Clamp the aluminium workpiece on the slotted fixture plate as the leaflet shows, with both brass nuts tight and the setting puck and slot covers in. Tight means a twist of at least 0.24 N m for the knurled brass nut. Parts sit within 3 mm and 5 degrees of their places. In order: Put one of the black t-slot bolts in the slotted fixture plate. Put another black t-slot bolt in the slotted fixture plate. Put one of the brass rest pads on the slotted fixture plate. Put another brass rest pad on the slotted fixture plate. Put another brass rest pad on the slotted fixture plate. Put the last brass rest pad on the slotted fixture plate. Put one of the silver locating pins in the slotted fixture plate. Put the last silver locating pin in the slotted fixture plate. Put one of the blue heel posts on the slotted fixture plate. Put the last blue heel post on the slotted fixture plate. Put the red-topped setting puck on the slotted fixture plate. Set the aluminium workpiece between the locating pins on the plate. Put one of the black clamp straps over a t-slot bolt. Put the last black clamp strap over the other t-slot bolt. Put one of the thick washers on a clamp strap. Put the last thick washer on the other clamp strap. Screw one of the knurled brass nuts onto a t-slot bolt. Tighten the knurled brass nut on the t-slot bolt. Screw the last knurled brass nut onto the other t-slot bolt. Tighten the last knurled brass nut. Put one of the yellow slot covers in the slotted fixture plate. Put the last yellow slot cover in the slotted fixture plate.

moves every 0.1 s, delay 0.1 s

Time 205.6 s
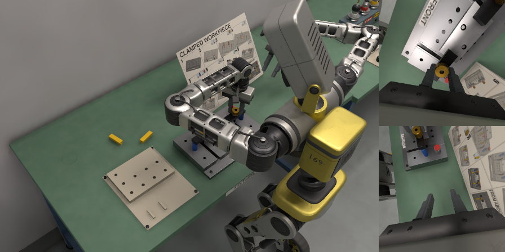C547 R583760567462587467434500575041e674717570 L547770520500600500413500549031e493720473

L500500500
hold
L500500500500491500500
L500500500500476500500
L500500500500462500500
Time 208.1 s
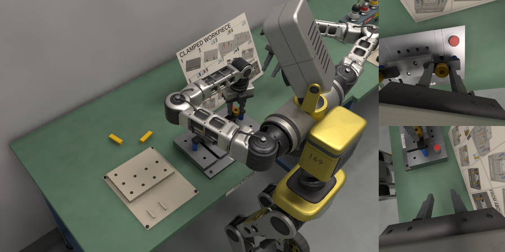C547 R583760567462587467434500575041e674717570 L547770520500600500590500544039e493718473

L500500500500446500500
L500500500500446500500e500496499
Re500503500 L500500500500445500500
L500499500500449500500
L500499500500456500500
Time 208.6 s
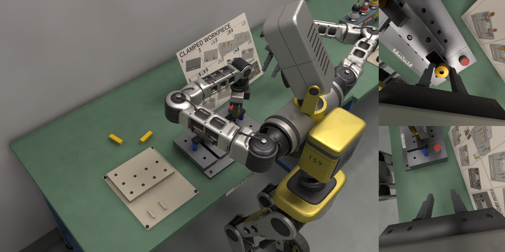C547 R583759567462586467434500575041e674718570 L547770520500600500508500600039e493716472

L500501499500469500500
L500500500500486500500
hold
hold
L500500500500500500486
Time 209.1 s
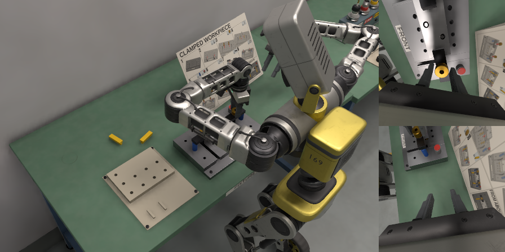C547 R583760567462587467434500575041e674717570 L547770520500600500471500596039e493716472

hold
hold
hold
L500500500500503500500
L500500500500517500500
L500500500500532500500
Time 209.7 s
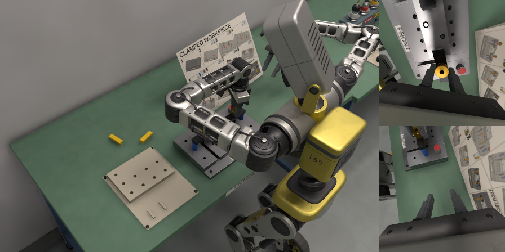C547 R583760567462587467434500575041e674717570 L547770520500600500476500597031e493716472

L500500500500544500500
L500500500500551500500
L500500500500554500500
L500500500500555500500
L500500500500555500500
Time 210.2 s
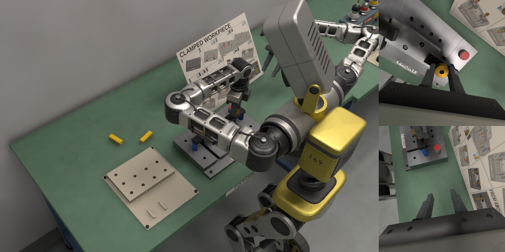C547 R583760567462587467434500575041e674717570 L547770520500600500552500585031e493718472

L500500500500554500500
L500500500500554500500e500499500
L500500500500555500500
L500500500500555500500
L500500500500554500500
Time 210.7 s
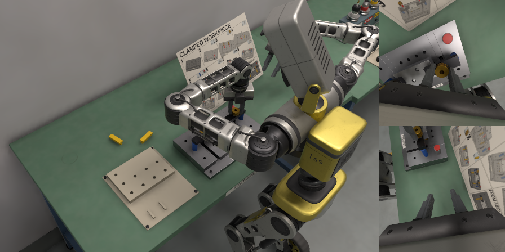C547 R583760567462587467434500575041e674717570 L547770520500600500600500497031e493718472

L500500500500554500500
L500500500500555500500e500499500
L500500500500555500500
L499500500500555500500
L499500500500555501500
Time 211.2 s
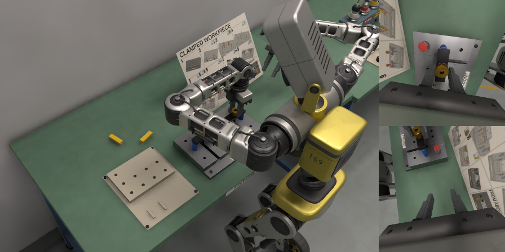C547 R583760567462587467434500575041e674717570 L547770520500600500548500412031e493719472

L499500500500554501500
L500500500500554500500
L500500500500555500500e500499501
L500500500500555500500
L500500500500555500500
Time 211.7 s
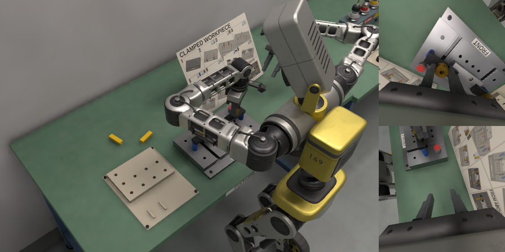C547 R583760567462587467434500575041e674717570 L547770520500600500449500414031e493720473

L500500500500554500500
L500500500500554500500e499498500
L500500500500555500500
L500500500500554500500
L499500500500548500500
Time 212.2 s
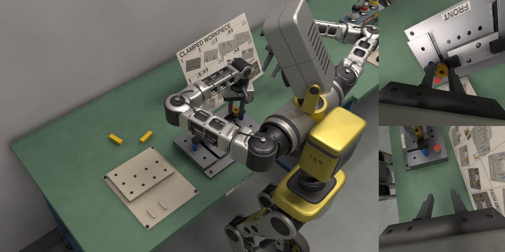C547 R583760567462587467434500575041e674717570 L547770520500600500400500501031e493720473

L499500500500539500510
L500500500500522501508
L500500500500507501500
L500500500500501500500
L500500500500497500500
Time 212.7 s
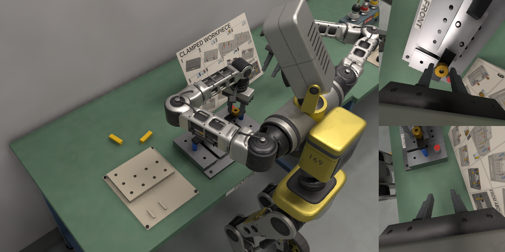C547 R583760567462587467434500575041e674717570 L547770520500600500417500555039e493720473

L500500499500484500500
L500500500500468500500e500498500
L500500500500456500500
L500500500500449500500
L500500500500446500500e499498500
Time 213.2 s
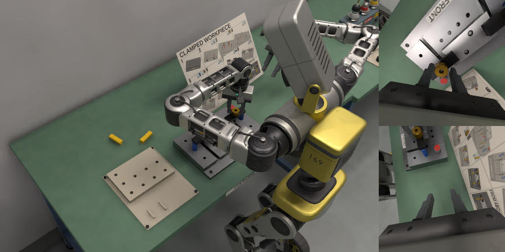C547 R583760567462587467434500575041e674717570 L546770520500600500401500515039e493720473

L500500500500445500500
L500500500500445500500
L500500500500446500500
L500500500500446500500
L500500500500445500500e500497501
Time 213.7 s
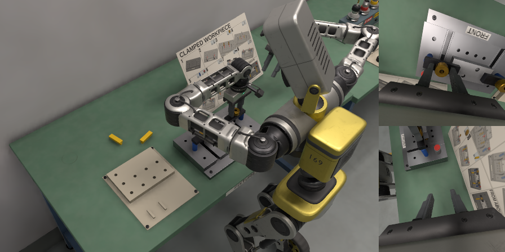C547 R583760567462587467434500575041e674717570 L547770520500600500437500423039e493720472

L500500500500445500500
L500500500500446500500
L500501500500446500500
L500500500500445500500e500498501
L500500500499445500500
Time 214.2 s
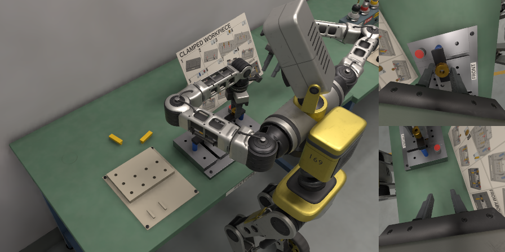C547 R583760567462587467434500575041e674717570 L547771520500600500535500406039e493720472

L500500500499446500500
L500500500500446500500e501498500
L500500500500446500500
L500500500500445500500
L500499500500445500500
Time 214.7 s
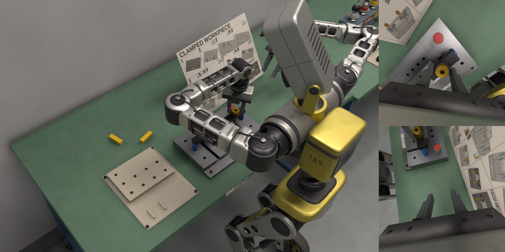C547 R583760567462587467434500575041e674718570 L547771520500600500598500483039e493719472

L500500500500446500500e500498500
L500500500500446500500
L500500500500445500500
L500500500500445500500e500498500
L500500500500446500500
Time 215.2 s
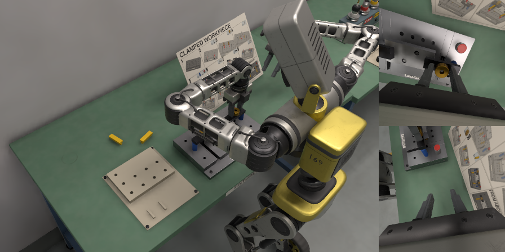C547 R583760567462587467434500575041e674717570 L546770520500600500564500577039e493718472

L500500500500447500500
L500501500500452500500
L500500500500461500500e500497500
Re500502500 L500500500500478500500
hold
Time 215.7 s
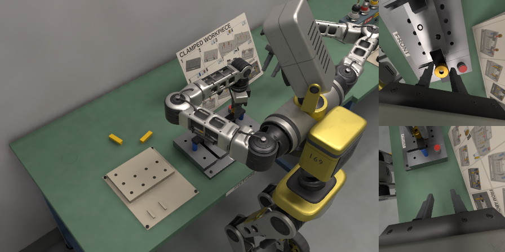C547 R583760567462587467434500575041e674716570 L546770520500600500478500597039e493717472

L500500500500499500500
hold
hold
L500500500500500500461
hold
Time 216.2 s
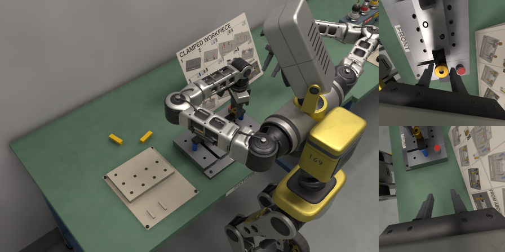C547 R583760567462587467434500575041e674717570 L546770520500600500471500596039e493718472

hold
hold
L500500500500503500500
L500500500500517500500
L500500500500532500500e500498500
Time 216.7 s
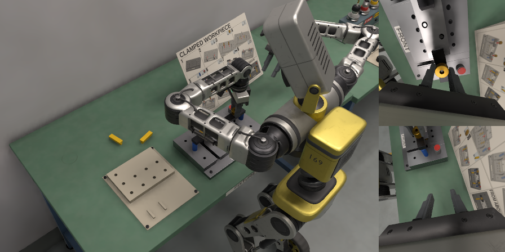C547 R583760567462587467434500575041e674717570 L546770520500600500482500598031e493718472

L500500500500544500500
L500500500500551500500
L500500500500554500500
L500500500500554500500
L500500499500554500500
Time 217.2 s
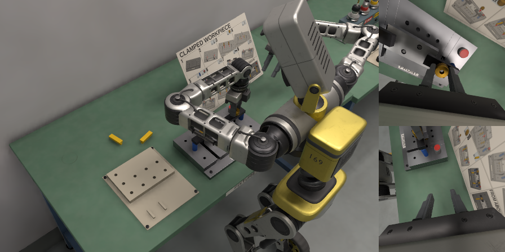C547 R583760567462587467434500575041e674717570 L547771520500600500561500579031e493718472

L500500500500555500500e500499500
L500500500500555501500
L500500500500555501500
L499500500500555500500
L499500500500554500500
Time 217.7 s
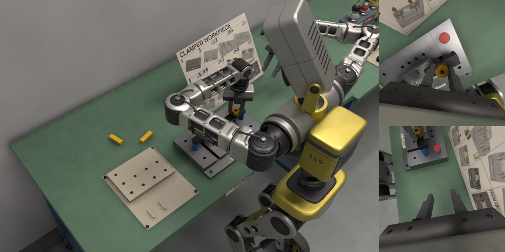C547 R583760567462587467434500575041e674717570 L547771520501600500597499476031e493719472

L499500500500554501500
L500500500500555501500e500498501
L499500500500555501500
L499500500500555501500
L499500500500555500500
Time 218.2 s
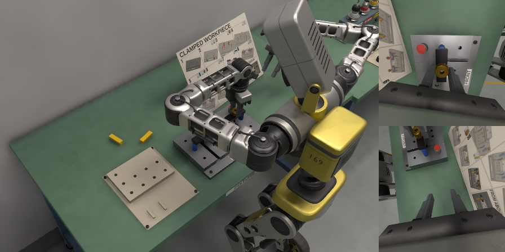C547 R583760567462587467434500575041e674717570 L547771520500600500539500408031e493719473

L499500500500554500500
L499500500501554500500e500499500
L499500500500555500500
L500500500500556500500
L500500500500554500500
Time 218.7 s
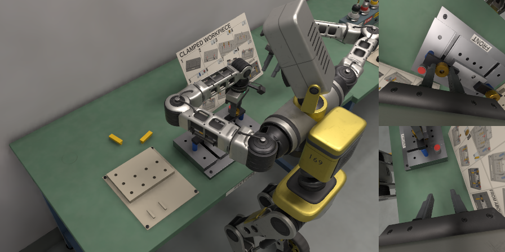C547 R583760567462587467434500575041e674717570 L546771520500600500440500420030e493720472

L500500500500548500500
L500500500500542500500e499497500
L500500500500538500500
L500500500500535500500
L500500499500532500500
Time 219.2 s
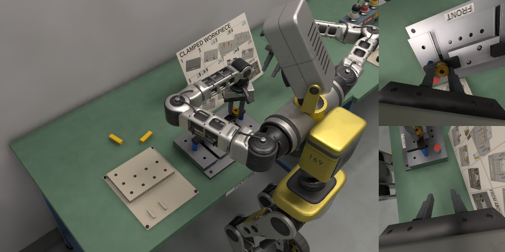C547 R583760567462587467434500575041e674717570 L547771520500600500401500490030e493720472

L500500499500529500500
L500500500499526500500
L500500500499522500500
L500500500500514500500
hold
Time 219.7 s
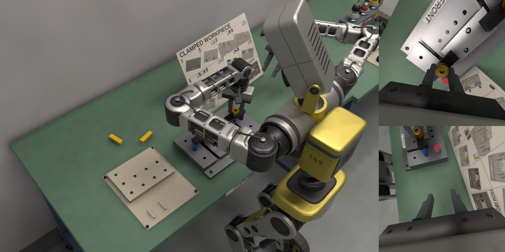C547 R583760567462587467434500575041e674717570 L547771520500600500406500534030e493720473

hold
L500500500500507500500
L500500500500512500500
L499500500500514500500
L499500500500514500500
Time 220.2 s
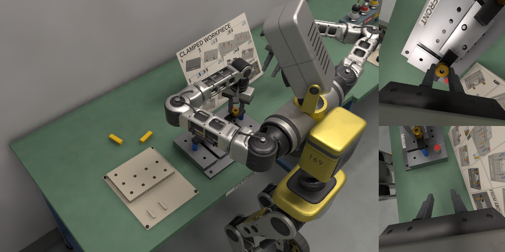C547 R583760567462587467434500575041e674717570 L547771520500600500411500545030e493720473

L499500500500509500500
hold
hold
L499500500500502500513
hold
